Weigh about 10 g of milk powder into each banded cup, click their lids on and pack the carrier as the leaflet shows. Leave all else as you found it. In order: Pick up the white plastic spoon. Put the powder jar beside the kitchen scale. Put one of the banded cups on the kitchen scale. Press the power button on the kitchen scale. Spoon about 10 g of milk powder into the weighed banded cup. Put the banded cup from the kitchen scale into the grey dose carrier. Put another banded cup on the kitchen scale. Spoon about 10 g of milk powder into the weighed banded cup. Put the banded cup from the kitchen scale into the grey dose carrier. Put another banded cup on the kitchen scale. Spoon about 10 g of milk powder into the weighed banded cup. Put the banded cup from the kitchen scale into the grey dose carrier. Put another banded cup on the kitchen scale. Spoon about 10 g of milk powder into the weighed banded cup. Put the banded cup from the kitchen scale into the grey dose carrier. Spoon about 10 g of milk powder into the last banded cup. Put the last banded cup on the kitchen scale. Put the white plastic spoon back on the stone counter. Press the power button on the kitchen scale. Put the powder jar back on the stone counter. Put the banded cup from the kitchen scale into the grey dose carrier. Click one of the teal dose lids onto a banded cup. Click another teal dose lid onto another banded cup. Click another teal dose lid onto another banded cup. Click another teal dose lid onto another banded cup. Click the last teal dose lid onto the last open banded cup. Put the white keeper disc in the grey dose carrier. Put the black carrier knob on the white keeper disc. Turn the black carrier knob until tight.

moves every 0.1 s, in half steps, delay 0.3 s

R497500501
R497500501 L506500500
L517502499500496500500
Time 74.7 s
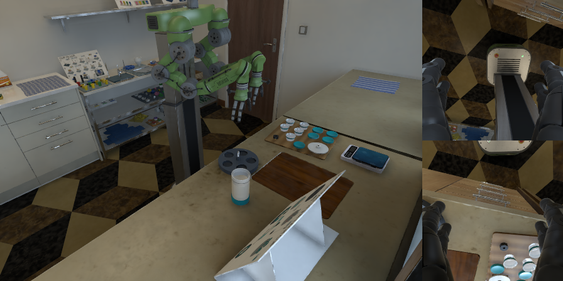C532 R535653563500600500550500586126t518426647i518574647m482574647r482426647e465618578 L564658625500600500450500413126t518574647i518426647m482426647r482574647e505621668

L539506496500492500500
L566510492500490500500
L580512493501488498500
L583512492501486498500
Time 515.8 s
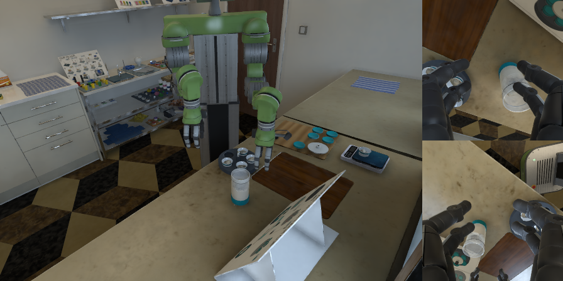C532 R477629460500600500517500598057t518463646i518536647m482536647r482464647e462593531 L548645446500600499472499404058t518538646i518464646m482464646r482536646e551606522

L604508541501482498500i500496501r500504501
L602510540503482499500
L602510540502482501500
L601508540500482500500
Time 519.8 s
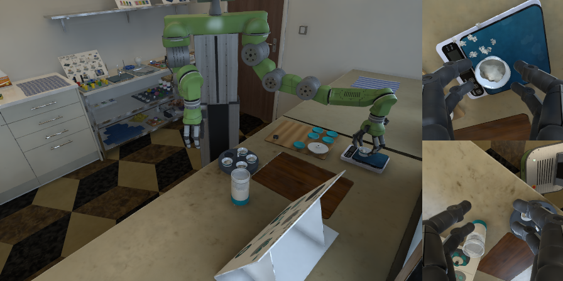C532 R477629460500600500517500598057t518463646i518536647m482536647r482464647e462593531 L674672493500600500537500407057t518537646i518464647m482464646r482537647e610609537

Lt500498500i500503500m500503500r500497500
Lt500492500i500509500m500508500r500492500
Lt500488500i500512500m500512500r500488500
Lt500488500i500512500m500512500r500488500
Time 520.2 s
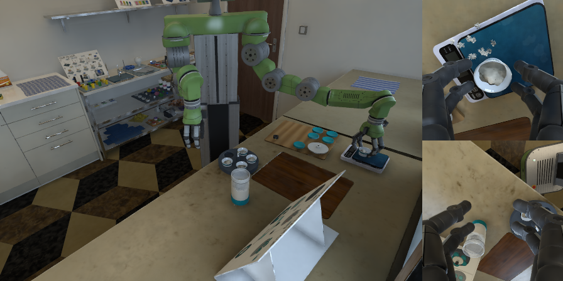C532 R477629460500600500517500598057t518463646i518536647m482536647r482464647e462593531 L674673493500600500537500407056t518536646i518464647m482464646r482536647e610610537

Lt500498500i500505499m500504499r500495499
Lt500496499i500509498m500508498r500491498
L497494501t500495498i500510497m500509497r500491497
L497488501t500494498i500508497
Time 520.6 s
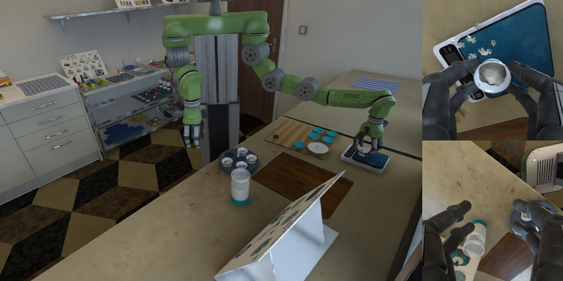C532 R477629460500600500517500598057t518463646i518536647m482536647r482464647e462593531 L674673493500600500537500407035t518526647i518474647m482474647r482526647e610610537

L497478501i500507498
L497464503
L497454503e503474497
Re502508494 L497458503e504474495
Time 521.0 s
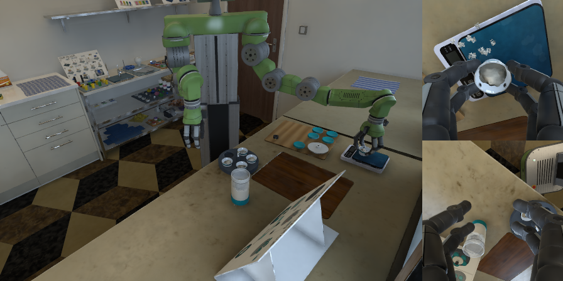C532 R477629460500600500517500598057t518463646i518536647m482536647r482464647e462593531 L674671493500600500537500407033t518525646i518476646m482476646r482525646e610609537

L497470503e504480495
L497486503
L497492501
hold
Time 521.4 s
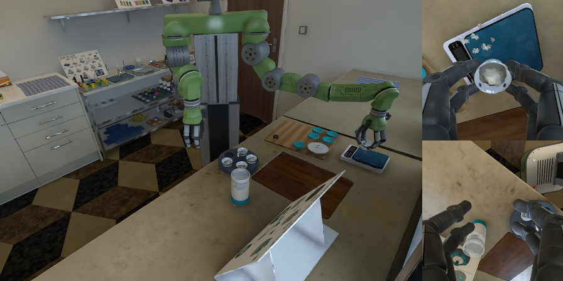C532 R477629460500600500517500598057t518463646i518536647m482536647r482464647e462594531 L674663493500600500537500407033t518525646i518476646m482476646r482524646e610605537

hold
hold
hold
B499500501
